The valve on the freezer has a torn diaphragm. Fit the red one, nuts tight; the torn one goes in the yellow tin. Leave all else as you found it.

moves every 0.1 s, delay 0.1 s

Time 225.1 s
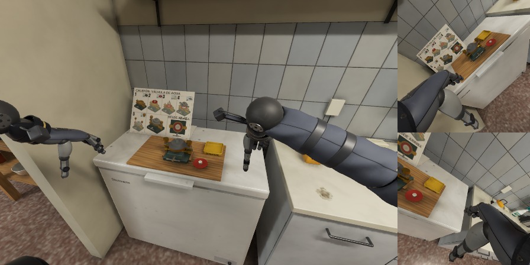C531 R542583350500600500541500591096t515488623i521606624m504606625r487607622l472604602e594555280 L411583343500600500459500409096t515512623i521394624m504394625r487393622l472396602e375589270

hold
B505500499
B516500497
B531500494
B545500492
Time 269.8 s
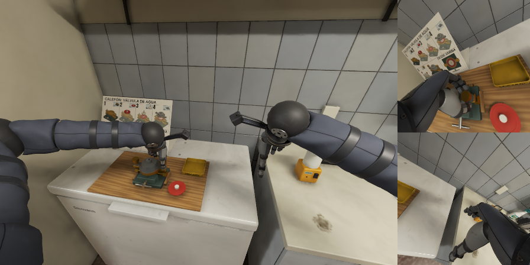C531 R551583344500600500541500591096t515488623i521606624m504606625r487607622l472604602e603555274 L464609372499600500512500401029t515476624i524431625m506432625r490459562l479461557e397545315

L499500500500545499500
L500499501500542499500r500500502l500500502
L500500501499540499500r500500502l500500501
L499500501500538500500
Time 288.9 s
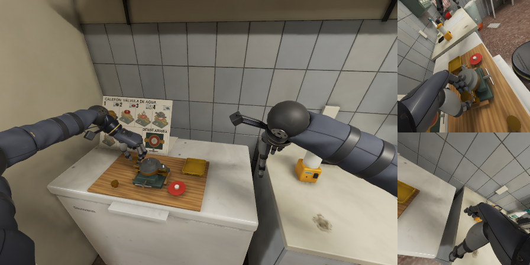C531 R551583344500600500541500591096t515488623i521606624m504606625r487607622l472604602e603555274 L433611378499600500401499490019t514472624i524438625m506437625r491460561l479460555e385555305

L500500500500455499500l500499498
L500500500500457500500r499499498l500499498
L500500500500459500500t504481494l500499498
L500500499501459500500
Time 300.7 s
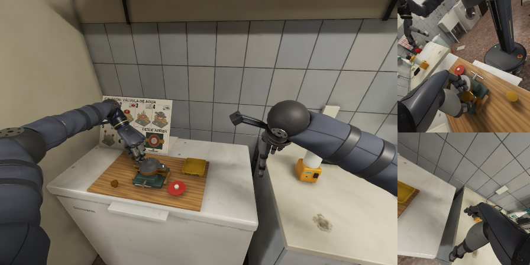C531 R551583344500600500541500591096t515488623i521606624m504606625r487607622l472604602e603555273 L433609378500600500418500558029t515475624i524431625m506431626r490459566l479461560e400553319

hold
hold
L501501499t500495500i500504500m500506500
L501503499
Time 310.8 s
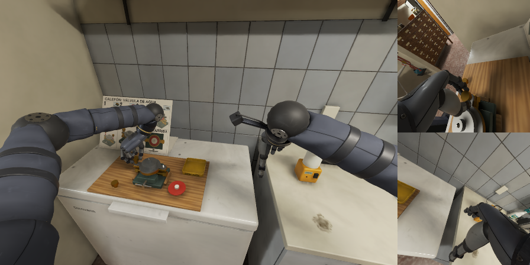C531 R551583344500600500541500591096t515488623i521606624m504606625r487607622l472604602e603555274 L433610378500600500587500549018t515472624i524438626m506439625r490457556l478458551e411547326

L501500501500497500500
hold
Lt505481495i497513496m500508497
L501499501t502491498i498506498m500504499
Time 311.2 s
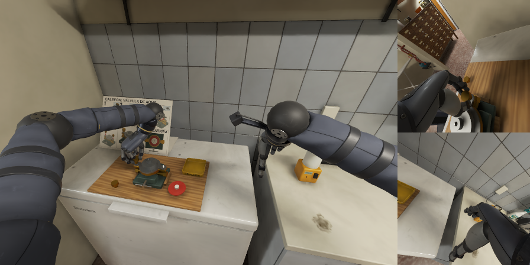C531 R551583344500600500541500591096t515488623i521606624m504606625r487607622l472604602e603555274 L433610378500600500584500553018t515472624i525438626m506439625r490457556l478458551e413547327

Lt500501500i500499500m499500500
L501498501500507500500t500502500i500499500m500499500
L501496501500516500500t500503500i500498500m500497500
L501497500500529500500t500504500i500497500m500497500e487493491
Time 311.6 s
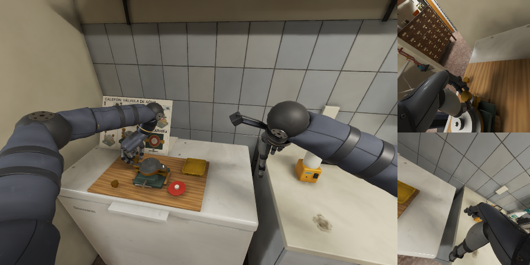C531 R551583344500600500541500591096t515488623i521606624m504606625r487607622l472604602e603555273 L433610378500600500588500547022t515473624i525435626m505437626r490457556l478458551e413547327

L500498500500543500500t500503500i500494499m500495499r500501502l500501502
L500499500500552500500t500501500i499495499m501495499r500501504
L499500500499556500500i499498499r500503505l501502505e464501474
L500500499499558500500t501499500m501499500r500501506l501503504
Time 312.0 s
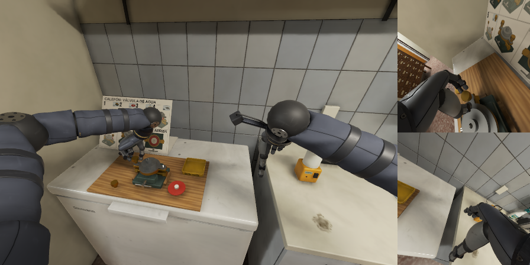C531 R551583344500600500541500591096t515488623i521606624m504606625r487607622l472604602e603555274 L433609379500600500599500483031t514476624i524430625m506431625r490459559l478459553e403545321

L500500499500559499500i500501500m500501500l501502505
L500500499500559499500r500499503l500501504
L500500499500559500500i500501500r500500502l500500502
L500500500501556500500r500500502l500500501
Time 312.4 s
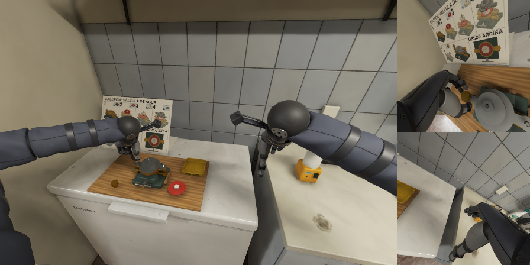C531 R551583344500600500541500591096t515488623i521606624m504606625r487607622l472604602e603555274 L433609378500600499550499413030t515475624i524430625m506431625r490459564l478461559e387550306

L499500500501551499500
L499500500500547499500r500500501
L499500500500544499500
L499500501500541499500
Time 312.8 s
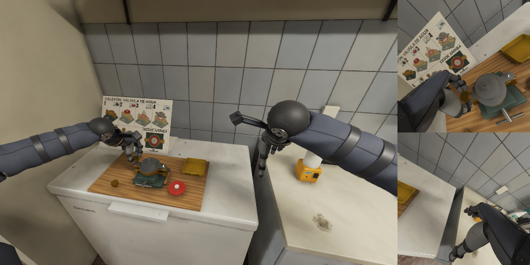C531 R551583344500600500541500591096t515488623i521606624m504606625r487607622l472604602e603555274 L434609378499600500477500403029t515475624i524431625m506431625r490460566l478461559e377559293

L499500501500540500500
L499499501500541500500
L500499500500541500500
L500500500500542500500
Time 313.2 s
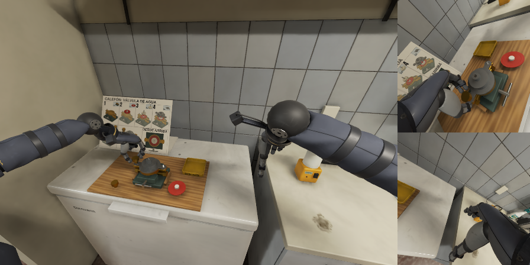C531 R551583344500600500541500591096t515488623i521606624m504606625r487607622l472604602e603555274 L433609378499600500426499433029t515475624i524431625m506431625r490460566l478461559e377559293

L500500500500547500500
L501500500500551499500
L501500500500555499500
L501500500500556500500
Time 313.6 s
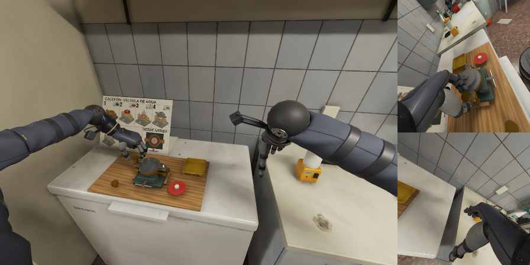C531 R551583344500600500541500591096t515488623i521606624m504606625r487607622l472604602e603555274 L433609378500600500400500497029t515475624i524431625m506431625r490460566l478461559e385554305

L502500500500548500500
L501500500500536500500
L500500499500520500500
hold
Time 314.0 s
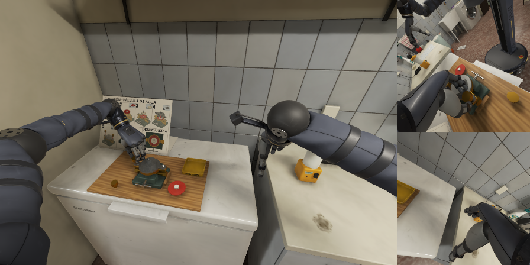C531 R551583344500600500541500591096t515488623i521606624m504606625r487607622l472604602e603555273 L433609378501600500418501557029t515475624i524431625m506431625r490460566l478461559e399553319

L499500499500501501500
hold
Lt500496500i500503500m500504500
L500501500i500504500
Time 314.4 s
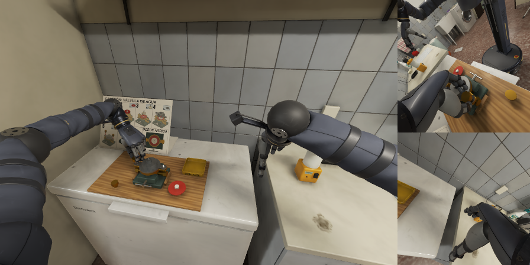C531 R551583344500600500541500591096t515488623i521606624m504606625r487607622l472604602e603555274 L433609378500600500419500559029t515475624i524431625m506431625r490460566l478461559e401553321

L499503500t500499500i500504500m500504500
Lt500501500i500504500m500504500
Li500504500m500504500
Li500504500m500499500
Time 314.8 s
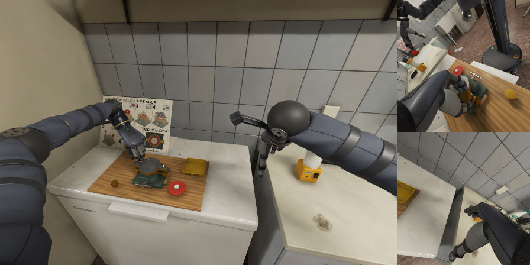C531 R551583344500600500541500591096t515488623i521606624m504606625r487607622l472604602e603555274 L433610378500600500419500559023t515474624i524436625m506436625r490460566l478461559e401554321

L499500500500498501500t500490498i499503499m500503498r500500499
L499500500500490501500t501481495i499507498m500507497r500500497l501499498
L499500500500480500500t502479494i498508497m500509496e483498485
L500500500501465500500i499510497m500510497r500500497l501499497
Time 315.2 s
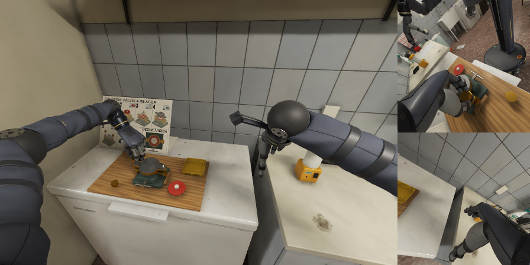C531 R551583344500600500541500591096t515488623i521606624m504606625r487607622l472604602e603555273 L433610378499600500414499550020t514472624i524437625m506436625r490460564l479461558e400554319

L500500500501453500500i498510497r500500497
L499500500501448500500t503479493i498511496m499511496l500500498
L499500500500447500500t503475491i498513495m499513494r500500497l500500498
L500500500501450499500t504474490i498514495m499514494l500500498
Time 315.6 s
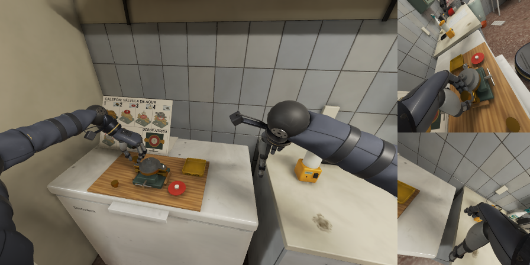C531 R551583344500600500541500591096t515488623i521606624m504606625r487607622l472604602e603555274 L433610379498600500401498484019t515471624i524437625m506437625r490460561l479460555e386555306

L500500500501455499500r500499497l500499498
L500500499501457500500l500499498
L500500500500458500500
L500500500500459500500t503477492i497512496m500512495r499499498l500499498
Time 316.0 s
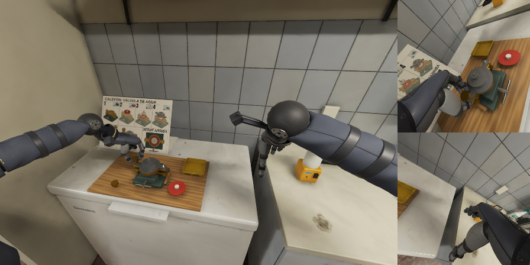C531 R551583344500600500541500591096t515488623i521606624m504606625r487607622l472604602e603555274 L433610378499600500433499426018t515471624i524438625m506437625r490459558l479459553e378559294

L500500500500459500500t504474490i497513495m500514494
L500500500500457500500
L500500500500456500500m499514494r500499499
L500500499500454500500e512492521
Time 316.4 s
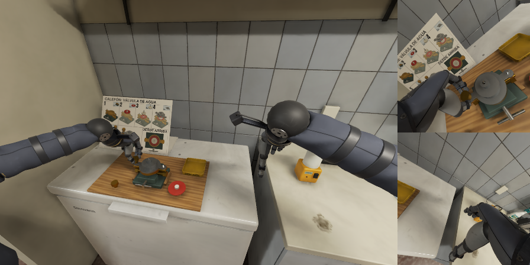C531 R551583344500600500541500591096t515488623i521606624m504606625r487607622l472604602e603555274 L433610378500600500488500401018t515471624i524437625m507437625r490458556l478458551e377559292

L500500499500449501500
L500500500500444501500
L500500500500441500500e535482542
L500500500499440500500
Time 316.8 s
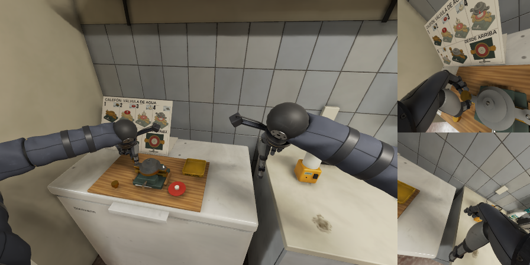C531 R551584344500600500541500591096t515488623i521606624m504606625r487607622l472604602e603556274 L433611378500600501560500420018t515470624i524437625m506437625r490457556l478458551e384557304

L499499500499440501500
L500500500499441501500
L500500499499441501500e539494529
L500500499499444500500e536488523
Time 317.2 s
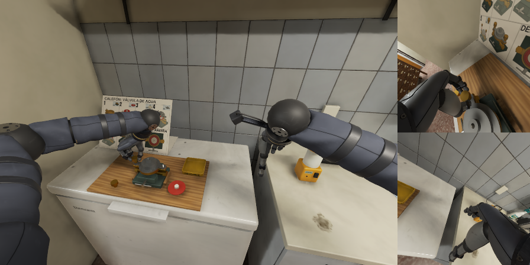C531 R551583344500600500541500591096t515488623i521606624m504606625r487607622l472604602e603555274 L433609379500600501600500495018t515471624i524437625m506437625r490457556l478458551e400550319

L500499500499454500500e528488515
L500497500500468500500
L500495500500485500500
L500496499500496500500e503495501
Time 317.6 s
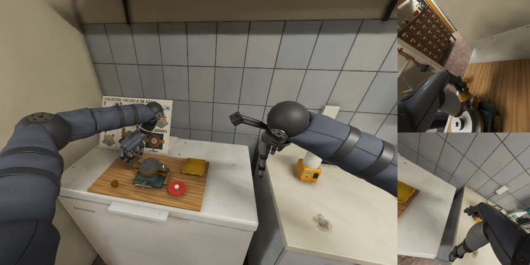C531 R551583344500600500541500591096t515488623i521606624m504606625r487607622l472604602e603555273 L433609378499600500585500552018t516471624i524437625m506437625r490457556l478458551e412547326

L500497499
hold
hold
hold
L499494500500504500500t502474490
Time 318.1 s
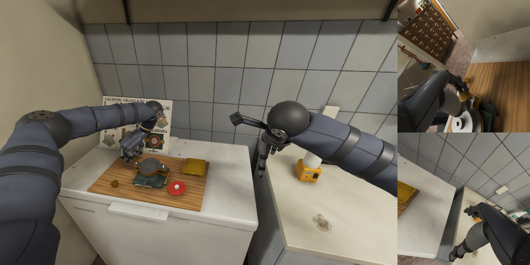C531 R551583344500600500541500591096t515488623i521606624m504606625r487607622l472604602e603555274 L433608378500600500585500553018t516471624i524437625m506437625r490457556l478458551e413546327

L497488500500510500500
L490491501500520500500
L484499502500531500500
L481507502500541500500
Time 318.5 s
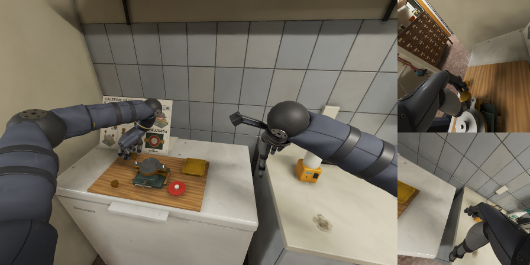C531 R551583344500600500541500591096t515488623i521606624m504606625r487607622l472604602e603555273 L431605379500600500592500539018t516471624i524437625m506437625r490457556l478458551e409545325

L482511502500548500500e464504474
L484513502500551500500e461509469
L486513501500552500500e459519464
L487514501500551499500e460524459
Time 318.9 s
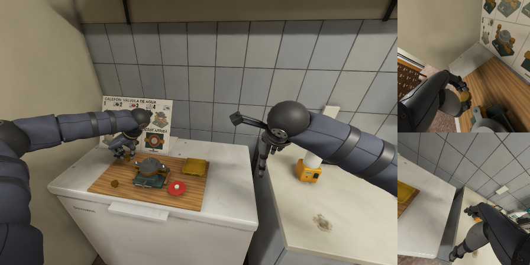C531 R551583344500600500541500591096t515488623i521606624m504606625r487607622l472604602e603555273 L423610380500600500596500472018t516471624i524437625m506437625r490457556l478458551e395547314

L488515501500551499500
L489516501500552500500
L490517501501551500500
L491519501501548499500
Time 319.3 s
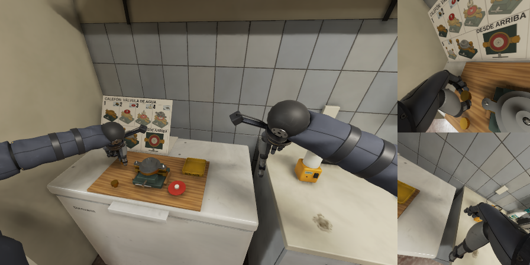C531 R551583344500600500541500591096t515488623i521606624m504606625r487607622l472604602e603555274 L418616380500600499550499413018t516471624i524437625m506437625r490457556l478458551e380557297

L493521501500544499500
L495521501501533500500
L497521502501520499500
L498516501500509499500
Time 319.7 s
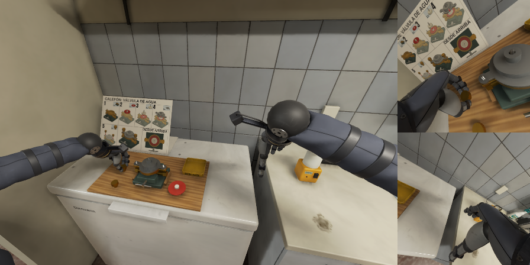C531 R551583344500600500541500591096t515488623i521606624m504606625r487607622l472604602e603555274 L416625381499600500489500401018t516471624i524437625m506437625r490457556l478458551e375562287

L499510500t501474491
hold
hold
L500501500500500500500
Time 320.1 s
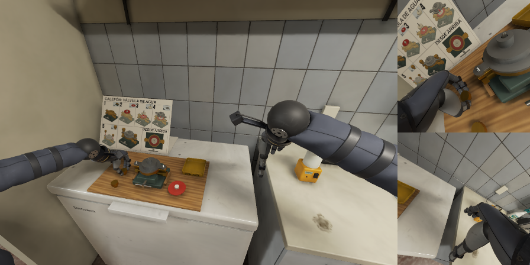C531 R551583344500600500541500591096t515488623i521606624m504606625r487607622l472604602e603555274 L415629381500600500481500402018t515471624i524437625m506437625r490457556l478458551e375562288

hold
Lt502478493i498511497m499512495
Lt501490498i499505499m500505498
L500500500t500501500i500499500m500499500
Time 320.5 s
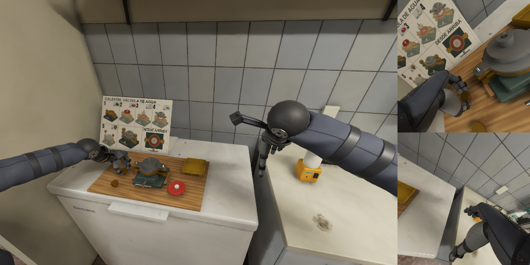C531 R551583344500600500541500591096t515488623i521606624m504606625r487607622l472604602e603555274 L415629381500600500481500402019t515471624i524437625m506437625r490457556l478458551e375562288

Lt500502500i500498500m501498500
L500499500t500503500i500497500m500497500
L500493499t500503500i500496500m500496500
L501485499t500509500i500489500m500489500r500500503l500501503
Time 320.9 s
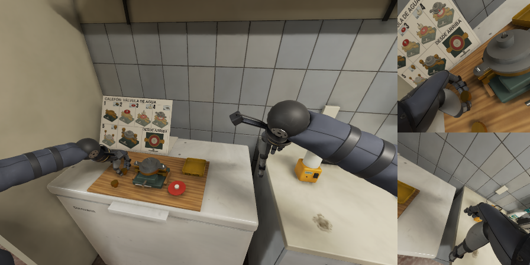C531 R551583344500600500541500591096t515488623i521606624m504606625r487607622l472604602e603555274 L415629381500600500481500402024t515474624i524435625m506435625r490457556l478458551e375562288

L506479499t500516500i500482500m500482500r500501503
L512476498t500522500i500476500m500477500r500502507l501502506
L523474496t500521500i500479500m500479500r500501504
L533472495r500500504l500500503
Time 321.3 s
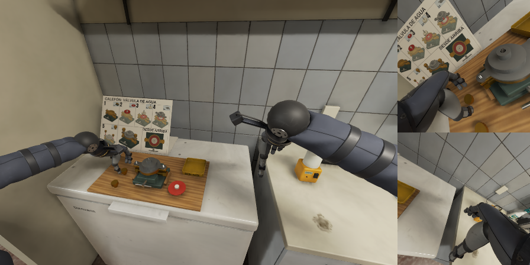C531 R551583344500600500541500591096t515488623i521606624m504606625r487607622l472604602e603555274 L418621381500600500481500402057t515489625i524417626m506417625r490459560l478460554e374562287

L541471494r500500502l500500502
L544472493r500500502l500500502
L542476493r500500502
L538480494r500500502
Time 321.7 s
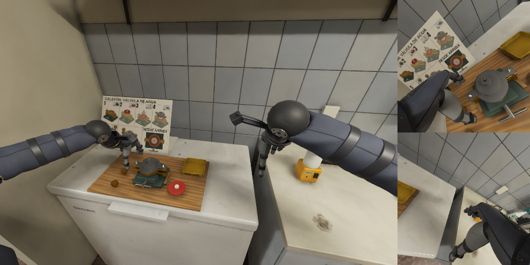C531 R551583344500600500541500591096t515488623i521606624m504606625r487607622l472604602e603555274 L434609378500600500481500402084t515503624i524404625m506404625r490459564l478460558e377559292

L530487495
L521494497r500501501
L511499498
hold
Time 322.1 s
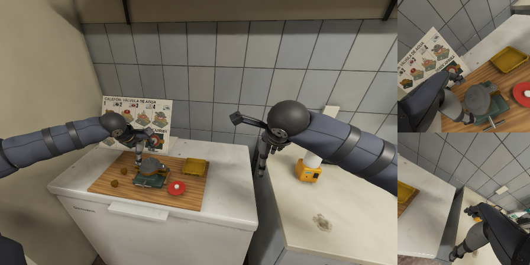C531 R551583344500600500541500591096t515488623i521606624m504606625r487607622l472604602e603555274 L447603376500600500481500402084t515503624i524404625m506404625r490459566l478460559e381556299

hold
hold
L500507500t500495500i500505500m500505500
L500514501
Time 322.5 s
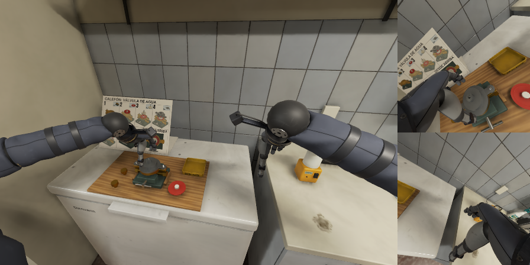C531 R551583344500600500541500591096t515488623i521606624m504606625r487607622l472604602e603555274 L448603375500600500481500402084t515503624i524404625m506404625r490460566l478460559e381556299

L500515501t500495500i500505500m500505500
L500513500t500495500i500505500m500505500
L500512500t500495500i500505500m500505500
L500510500t500495500i500505500m500505500
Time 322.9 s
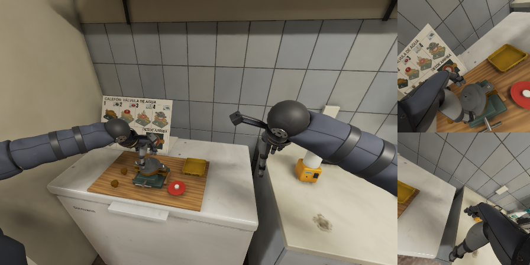C531 R551583344500600500541500591096t515488623i521606624m504606625r487607622l472604602e603555273 L448609376500600500481500402072t515497624i524410625m506410625r490460566l478460559e381556299

L500507500t500495500i500505500m500505500
L500504500t500496500i500505500m500505500
L500502500t500496500i500505500m500505500
Lt500501500i500505500m500505500
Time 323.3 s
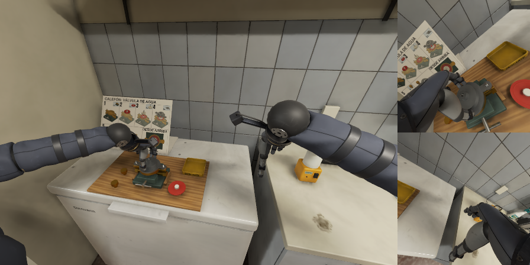C531 R551583344500600500541500591096t515488623i521606624m504606625r487607622l472604602e603555274 L448613376500600500481500402060t515491624i524417625m506416625r490460566l478460559e381557300

Li499500500m500505500
Lt500495500i500501500m500501500
Lt501487500i500503500m500502500r500500498l501500499
Lt501481499i500507500m500504499r500500497l501500497
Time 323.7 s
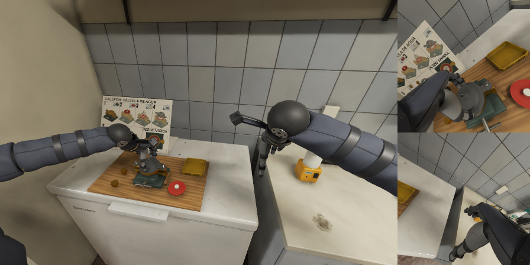C531 R551583344500600500541500591096t515488623i521606624m504606625r487607622l472604602e603555274 L448613376500600500481500402058t515493624i523418625m506420625r490460566l478460559e381557300

Li499508499m500506498
Lt501483498i499510499m500508498r500500497
Lr500500497l500500498
Ll500500498
L500499500r500500497l500499498
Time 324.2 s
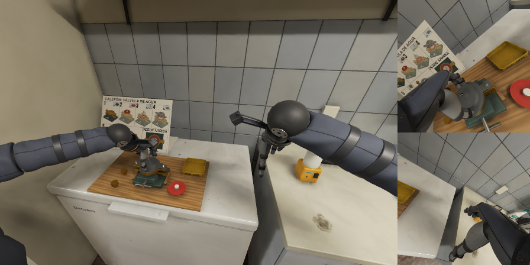C531 R551583344500600500541500591096t515488623i521606624m504606625r487607622l472604602e603555274 L448613376500600500481500402055t515489625i524419625m506419625r490460562l479460556e381557300

L500498500
L500496500r500499497l500499498
L500494499
L500491499
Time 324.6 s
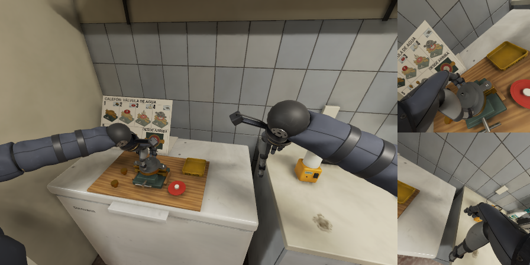C531 R551583344500600500541500591096t515488623i521606624m504606625r487607622l472604602e603555273 L448612376500600500481500402055t515489625i524419625m506419625r490460559l478459553e381557300

L501489500r500499498l500499498
L501486500
L500485500
L500485500r499498499
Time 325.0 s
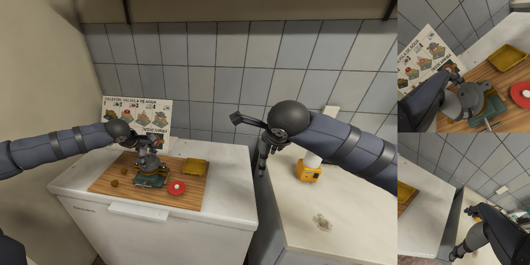C531 R551583344500600500541500591096t515488623i521606624m504606625r487607622l472604602e603555274 L448608376500600500481500402055t515489625i524419625m506419625r490459556l478458551e381556299

L500485500
L500486500
L500489499e501495499
L500493499
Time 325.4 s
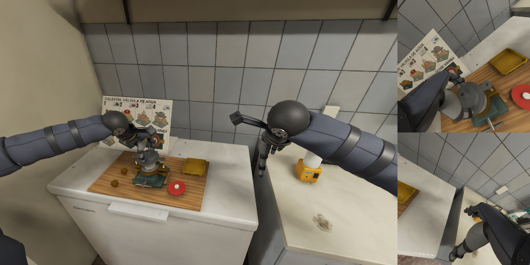C531 R551583344500600500541500591096t515488623i521606624m504606625r487607622l472604602e603555274 L448602376500600500481500402055t515489625i524419625m506419625r490457556l478458551e381556299

hold
hold
hold
L495496504
